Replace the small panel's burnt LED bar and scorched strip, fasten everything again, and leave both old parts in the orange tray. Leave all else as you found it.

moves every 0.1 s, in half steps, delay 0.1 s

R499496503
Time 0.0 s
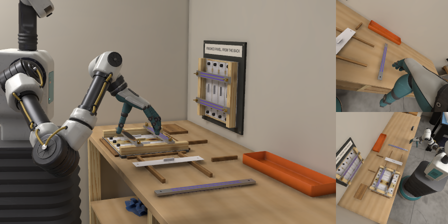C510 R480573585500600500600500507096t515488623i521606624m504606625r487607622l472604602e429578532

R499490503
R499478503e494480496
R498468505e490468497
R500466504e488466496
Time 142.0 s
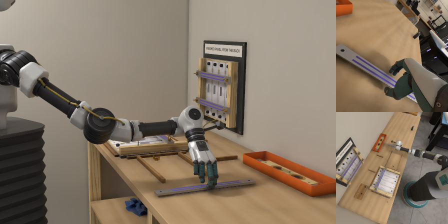C510 R535619595500600500535500406043t515518624i523576626m506576625r490540566l479539559e445573605

R496502500
hold
Rt500506500i500494500m500495500
hold
Ri500494500m500495500
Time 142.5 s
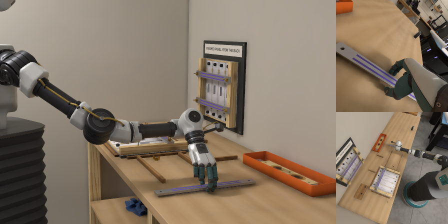C510 R535621595500600500535500406041t515519624i523575626m506575625r490540566l479539559e445574605

Rt500504500i500494500m500495500
Rt500504500i500494500m500495500
Ri500498500m500495500
Rt500499500m500495500
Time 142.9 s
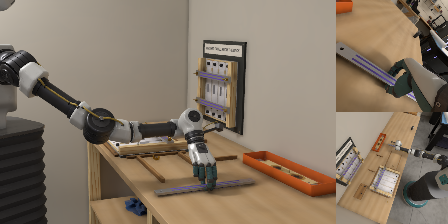C510 R535620595500600500535500406028t515525624i523567626m506568626r490540566l479539559e445574605

Rt500507499i500494499m500497499
Rt502522494i499487496m500491496r500500498l500501498
Rt504535487i498482494m499486493r500500497l500500497
Rt504537484i497481493m499484492
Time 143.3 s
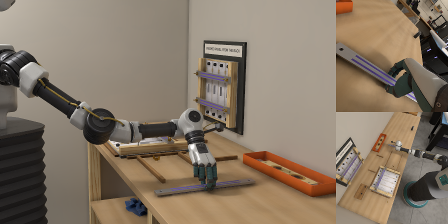C510 R535620595500600500535500406025t515525624i524565626m507565625r490540565l479539558e445574605

Rt504537485i497481493m499484493r500500497l501500497
Ri497480493r500500497
Rm499483493l501501498
Rr500500497l500500498
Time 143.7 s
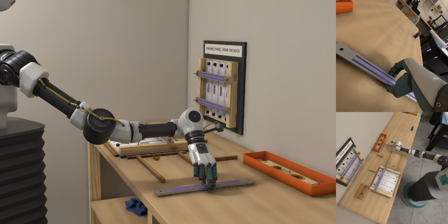C510 R535621595500600500535500406024t515526624i524565626m506565625r490540561l479539555e445574605

hold
R496490500r500501497l500500498
R496482500
R495474504499496498500
R490472512499492498500r499501499l500501499
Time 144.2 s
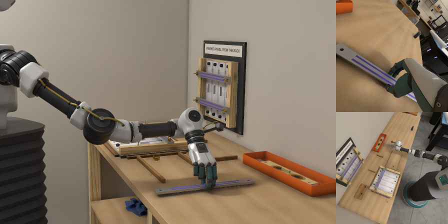C510 R535620595500600500535500406024t515526624i524565626m506565625r490541558l479540552e445574605

R482472526500486500500
R472470540500480500500
R465466554500474500500r500501499l500501499
R457466563500468500500
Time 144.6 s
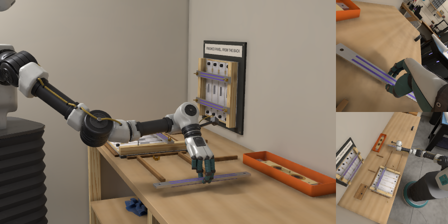C510 R533615600500600500543500410024t515526624i524565626m506565625r490542557l479540552e443575599

R455464568501466502500
R453466569503464501500
R454466571503464501500
R456468570500464500500
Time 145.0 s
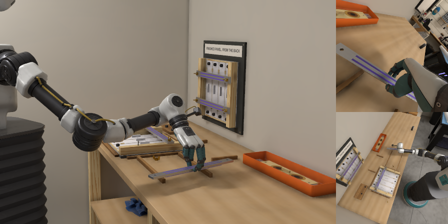C510 R525610611500600500560500420024t515526624i524565626m506565625r490542556l478541551e439576591

R457466572500466500500
R457468572500466500500
R457468572502464499500
R457470572501464502500
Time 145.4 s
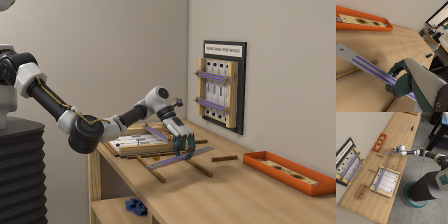C510 R516603627501600500579499439024t515526624i524565626m506565625r490542556l478541551e437577589

R459470567501466502500
R462470563500470500500
R467476553500474500500
R472480545502478499500
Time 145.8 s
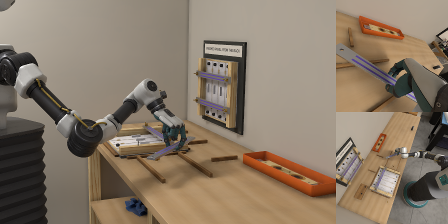C510 R507598640500600500591500459024t515526624i524565626m506565625r490542556l478541551e435582594

R480484531502484499500
R486488520500490500500
R492492512
R496494506500498500500
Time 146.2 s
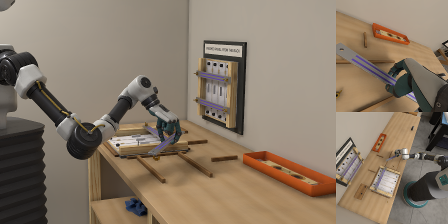C510 R503596647500600500595500470024t515526624i524565626m506565625r490542556l478541551e434585598

hold
hold
hold
hold
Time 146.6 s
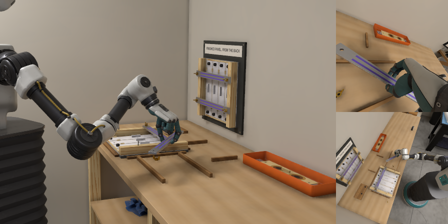C510 R503595647500600500596500471024t515526624i524565626m506565625r490542556l478541551e434585599

hold
hold
R499496503
hold
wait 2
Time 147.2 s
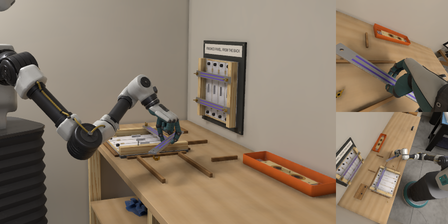C510 R503595648500600500596500471024t515526624i524565626m506565625r490542556l478541551e434586600

B500502504
B501507516
R496496501 B501514533
B501521550
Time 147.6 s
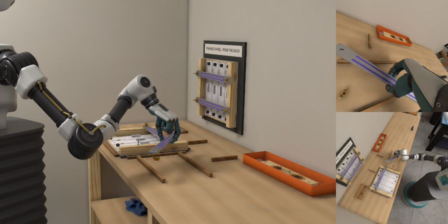C510 R502596653500600501596500474024t515526624i524565626m506565625r490542556l478541551e434586602

B502526562
B502529568
B502529569
B501528566
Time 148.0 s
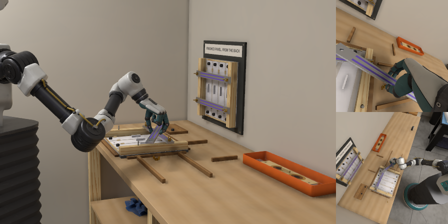C510 R489596690500600500600500491024t515526624i524565626m506565625r490542556l478541551e432586625

B501524558
B501518543
B501511527
hold
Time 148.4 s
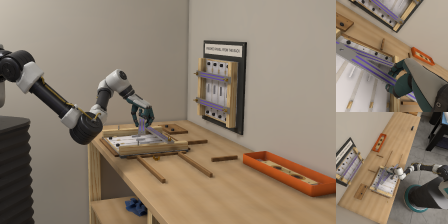C510 R474595718500600500600500506024t515526624i524565626m506565625r490542556l478541551e427585647

hold
hold
hold
hold
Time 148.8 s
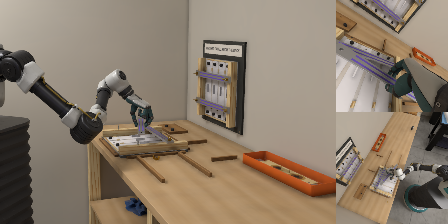C510 R474596718500600500600500507024t515526624i524565626m506565625r490542556l478541551e426585649

hold
hold
hold
hold
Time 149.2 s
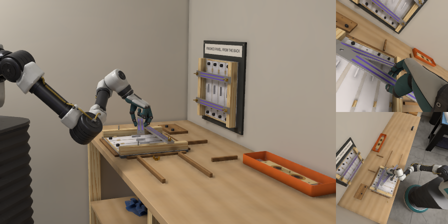C510 R473596719500600501600500507024t515526624i524565626m506565625r490542556l478541551e426586649

R491498504500496500500
R483498511500492500500
R468502523500484500500
R458506531500478500500
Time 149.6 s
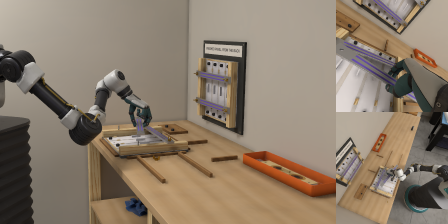C510 R472596720500600500599500511024t515526624i524565626m506565625r490542556l478541551e425587650

R448512539500474500500
R447514541500472500500
R452514537500474500500
R463514527500480500500
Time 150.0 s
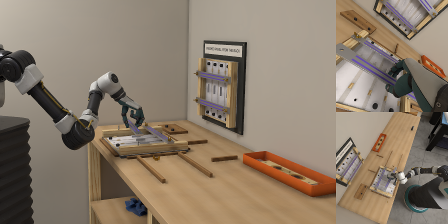C510 R463599727500600500597500526024t515526624i524565626m506565625r490542556l478541551e417593655

R476516515500488500500
R486518508500494500500
R494512502
R496506500
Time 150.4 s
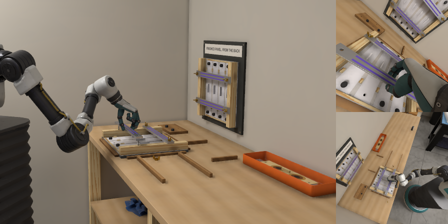C510 R458603731500600500593500536024t515526624i524565626m506565625r490542556l478541551e411597658

Rt504537484m500484493
hold
hold
hold
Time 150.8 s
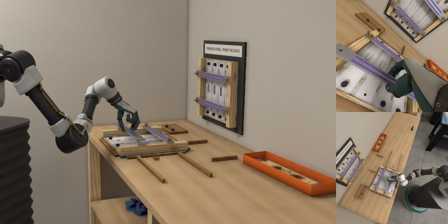C510 R458604731500600500593500536023t515527624i524565626m507565625r490542556l478541551e411597657

hold
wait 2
R498498501500502500500
R499502503500504500500
R499510503
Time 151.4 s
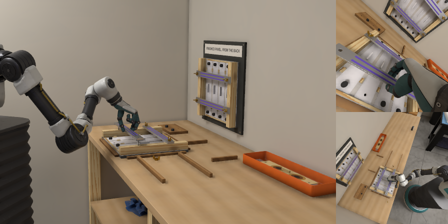C510 R458604731500600500594500535023t515527624i524565626m507565625r490542556l478541551e411598658

R498514501500502500500
R497516499
R497518499
R497516499
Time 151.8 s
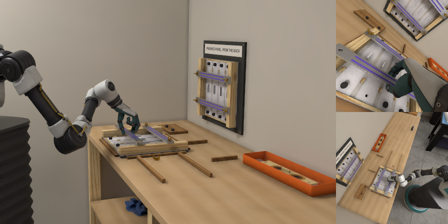C510 R458607731499600500594501534023t515527624i524565626m507566625r490542556l478541551e409599658

R496510500
R496502500
Rt505536484i497479492
hold
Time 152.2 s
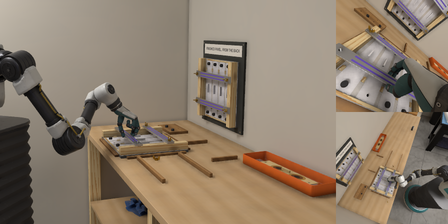C510 R458611731499600500594501534023t515527624i524565626m507566625r490542556l478541551e408599657

hold
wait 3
R498496501t503519495i498489497m499492497
Rt500500501i500499500m500499500
Rt500498500i500502500m500502500
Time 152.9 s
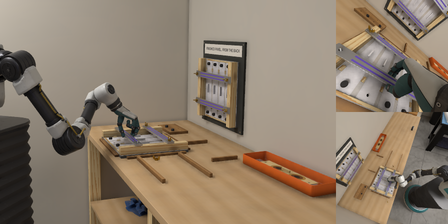C510 R458611731499600500594501534024t515526624i524565626m507566625r490542556l478541551e408599657

R497496499t500497499i500504500m500504500
Rt500496499i500507500m500507500r500499502l500499501
Rm500505500r500497503l501498505
Rt500499500i500503499r500499506l500499504
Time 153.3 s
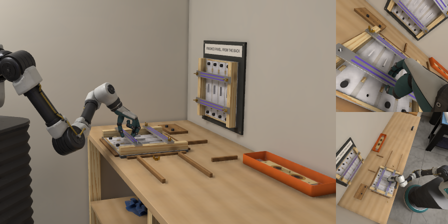C510 R458611731499600500594501534032t515522624i524569626m507570626r490542556l478541551e408599657

Rm500500499r500499504l500499503
R497490499r500500503l500500502
R497480499r500500502
R495470504t500501500r500500502l501500502
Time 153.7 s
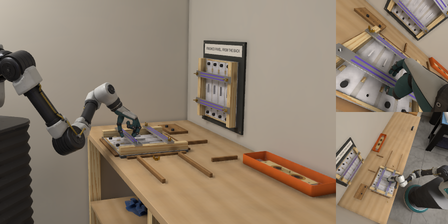C510 R458610731499600500594501534036t515521624i524572625m507572625r490540562l478539556e408599657

R490468512r500500502
R486472520r500500502l500500502
R486480520r500500502l500500502
R489488515
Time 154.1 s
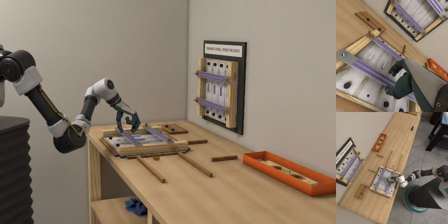C510 R457606732499600500594501534035t515522624i524572625m507572625r490540564l479539557e407599661

hold
hold
hold
hold
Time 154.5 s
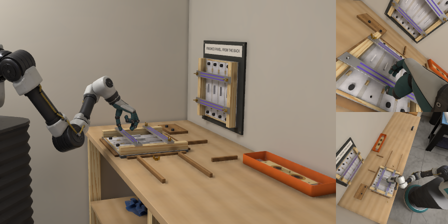C510 R456604735499600500594501534035t515522624i524572625m507572625r490540566l478539559e406599665

hold
Rt500496501i499505502m499496498
Rt500486502i497516502m498484488
Rt500475501i495526500m499472468
Rt501472498i493526497m500478459
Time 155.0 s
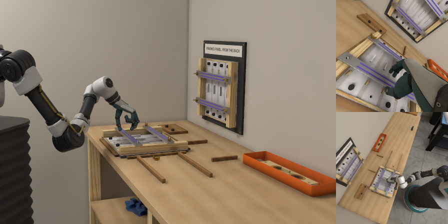C510 R456604735499600500594501534040t515517625i523579627m506566621r490540566l478539559e406599665

Rt500479497i494517497m501489465
Rm501498484
Rt500496499m501499494
Rm500500497
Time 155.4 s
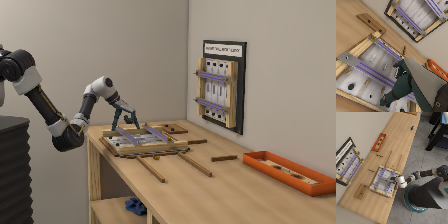C510 R456604735499600500594501534071t515488623i515605624m506543577r490540566l478539559e406599665

R496496501t500505501i500495501
R495494504500498500500t500512501i500488501
R491492510500494500500t500513501i500488500
R484492521500490500500t500511498
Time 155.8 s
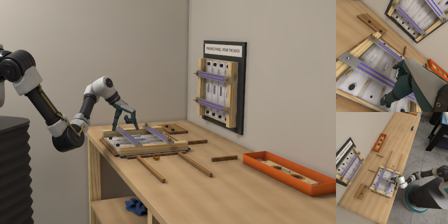C510 R456604735499600500594501534065t515491624i515599626m506543575r490540566l478539559e405599665

R478492532500484500500t500510492i500491488
R471492543500480500500t501513484i501488482
R466492551500476500500t501511485i501490484
R463494555502474499500t501512490i501491493
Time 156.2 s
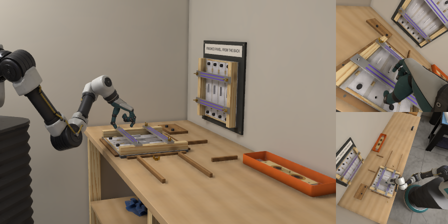C510 R452603741499600499590501543037t516510617i516581615m506543574r490540566l478539559e402599671

R463494555502472499500t501511496i501490499
R463494555500472500500t501509499i501495500
R464494556500472500500t500502499i501495499
R462498557500472500500i500497500
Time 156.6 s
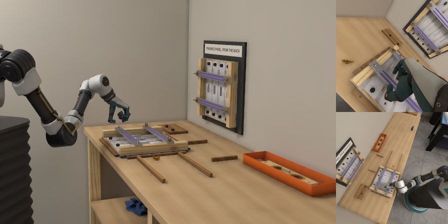C510 R445602752499600500581501559018t517524607i517570608m506543574r490540566l478539559e395599680

R463498555502472499500t500499500
R463502555502474499500t500503500i500499500
R463508555502474499500t499500500i500499500
R464518552502474499500t500503499i501496498m500500499r500500499
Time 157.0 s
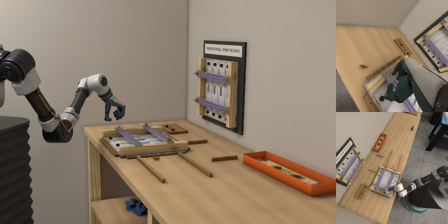C510 R438603763499600499568501573016t517524607i517567608m506543574r490540566l478539559e389597687

R465524549502474499500t500502500i500499500m500501500r500500501
R467532549500476500500t501503499i501497499m500500499r500500499
R468536546500478500500t501501501i500502501m500500501r500500501
R472538538502480499500
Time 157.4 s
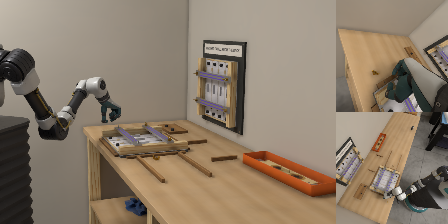C510 R431608774500600499554501584013t517527606i518565607m506544574r490540566l478539559e384596692

R475538531502482499500
R483534523502488499500
R487528518500492500500
R491518510500494500500
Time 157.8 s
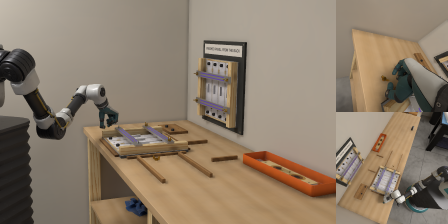C510 R427616781500600500543500590013t518527607i518567608m506543574r490540566l478539559e381595694

R493510505
R494504502
hold
hold
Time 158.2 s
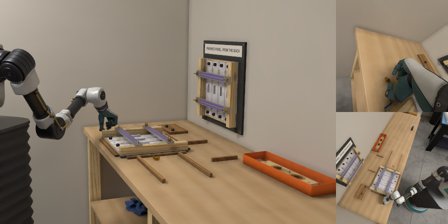C510 R426620783500600499541501591013t518527607i518567608m506543574r490540566l478539559e381595694

R499496498
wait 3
R499510496
R499522496t500505500i500495500
R499528496
